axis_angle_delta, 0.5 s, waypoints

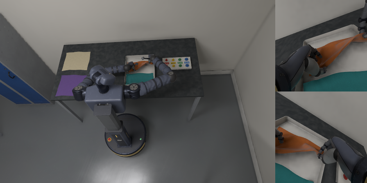R 575 -343 92, 0 17 -99, 100 -1 0, 0, tips 15 41 123, 17 54 123, 6 45 63, -11 43 56, -22 42 51. L 541 -180 40, 5 -30 -95, -98 -17 0, 23, tips 15 -20 124, 15 -73 125, 6 -44 75, -10 -40 66, -22 -39 59. Base. Camera -626 -380 1734, 46 9 -88, 1 -100 -9

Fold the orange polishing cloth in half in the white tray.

right position: 0.0 0.0 0.0; thumb: 0.2 1.6 -0.7; index: 0.2 -1.5 -0.7; middle: 0.0 0.0 0.0; ring: 0.0 0.0 0.0; little: 0.1 0.0 0.0
left position: 0.0 -0.3 -1.3; rotation: -0.75 -0.24 0.61 2.4; gripper: 2.3; thumb: 0.0 0.0 0.0; index: 0.0 0.0 0.0; middle: 0.0 0.0 0.0; ring: 0.0 0.0 0.0; little: 0.0 0.0 0.0
base: 0.0 0.0 0.0
